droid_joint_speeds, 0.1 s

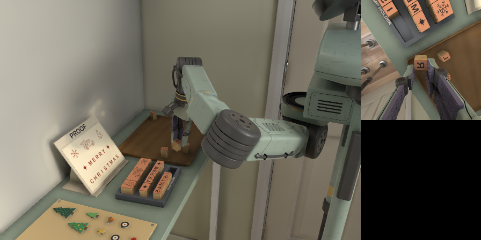R joints -76 107 69 129 68 88 -127, 590 25 99, 12 -5 -99, 93 -35 14, 21. Torso joints 584. Base. Camera 170 936 633, 38 -82 -42, -91 -42 0

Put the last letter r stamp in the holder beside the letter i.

[-0.56, 0.06, 0.03, 0.05, 0.10, -0.09, -0.75, 1.00, 0.000, 0.000, 0.000, 0.00]
